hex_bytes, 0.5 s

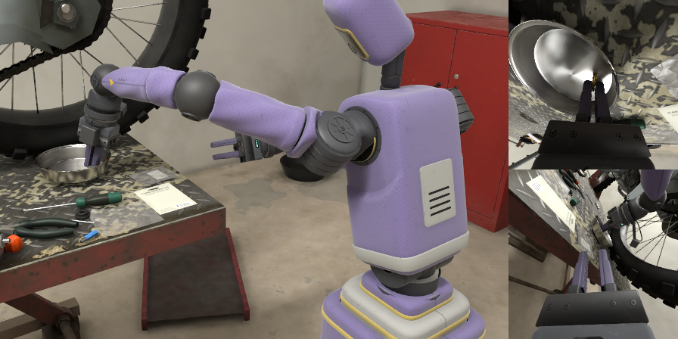R -69 397 1025, -89 1 -45, -19 -91 37, 15. L -325 412 984, -28 96 1, 92 27 -29, 5. Camera 447, 1 39 92, 100 -2 0

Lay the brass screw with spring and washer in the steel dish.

800800800800800800C757FC8118367F38E6804EDB
